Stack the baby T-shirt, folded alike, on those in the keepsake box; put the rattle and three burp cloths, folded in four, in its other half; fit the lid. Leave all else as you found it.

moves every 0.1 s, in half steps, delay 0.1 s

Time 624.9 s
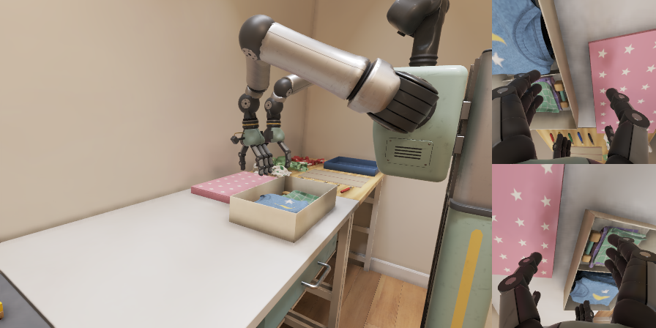C512 R528553528503599489596494472103t500438645i523559647m500559647r477559647e595449551 L506554497512599501437507577104t500562645i523441647m500441647r477441647e505457425

R498498546505476507500t500501500i500499500m500499500r500499500e506518519 L475500514505526509500t500499500i500501500m500500499r500501500
R496498544505476509500t500503500i500498500m500499500r500499500e509510515 L475500512505526509500t500497500i500501500m500501500r500501500
R496500544507474509500t500500499i500501499m500501499r500501499e507508513 L475498512505526511500t500500499i500498500r500499500
R496498542507474507500i500501500r500501500e507514515 L477498512505526511500r500499500
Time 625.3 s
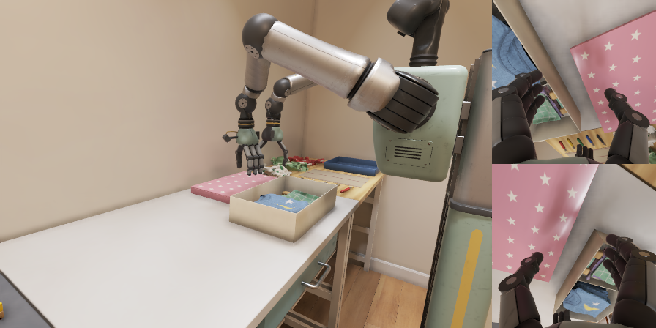C512 R527553539499600494600500490099t500440645i523557647m500557647r477557647e597451556 L500554500505600503454500589100t500559645i523443647m500442647r477443647e507456427

R496498540507474507500m500501500e508518517 L477498512505526509500i500499500
R496500540507474509500r500501500e510518519 L475500512505526509500
R496500540503474508500e510516517 L477500512506526505500
R496502540499474506500e510520519 L477502510506526503500
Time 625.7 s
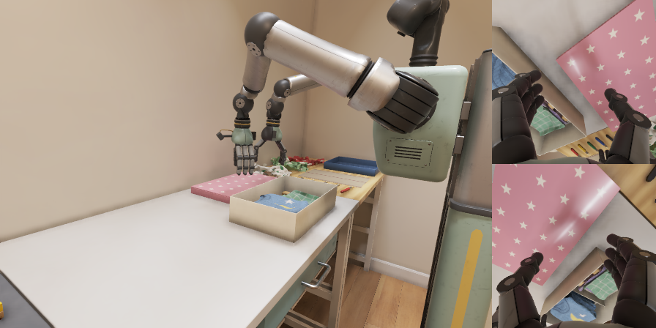C512 R526553549494600498599506511100t500440645i523558647m500558647r477558647e600454560 L494554503499600506473494596100t500559645i523442647m500442647r477443647e508455429

R494502538497474506500e508524519 L477504510508526501500
R494504538497472506500e507520515 L477504510508528499500
R496506538497472506500 L477506508506528499500
R495506536497474506500e501522512 L479508510506526499500
